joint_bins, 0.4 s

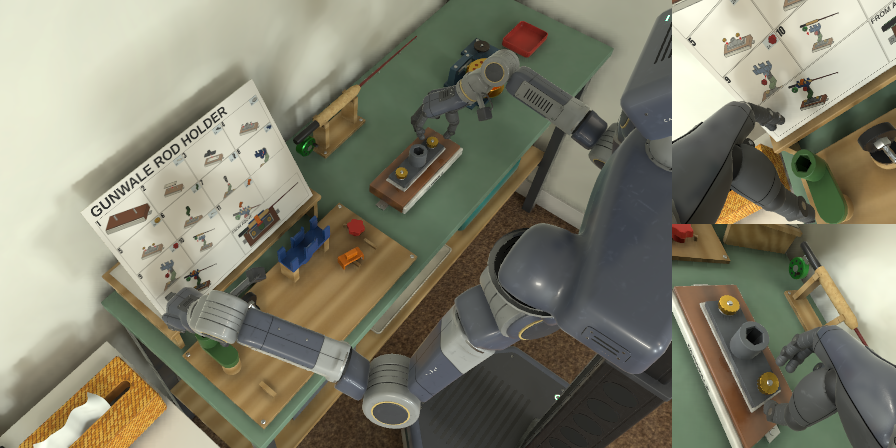R joints 66 32 -66 87 50 -68 -35, 507 -263 73, 0 0 -100, 83 56 0, 43, tips 15 17 124, 24 75 125, 6 75 125, -10 40 66, -21 39 59. L joints 53 38 -29 74 33 -74 -24, 549 450 129, 0 0 -100, -100 -1 0, 96, tips 16 12 123, 24 -106 124, 7 -106 125, -10 -40 66, -22 -39 60. Torso joints 663. Base. Camera 22 683 1252, 35 -42 -83, -77 -64 0

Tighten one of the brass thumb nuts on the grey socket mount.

129 126 127 127 127 129 127 98 128 130 128 128 126 128 128 126 128 128 128 128 128 128 128 128 128 128 128 128 128 128 255 128 128 128 128 128 128 128 128 128 128 128 128 128 128 128 128 128 128 128
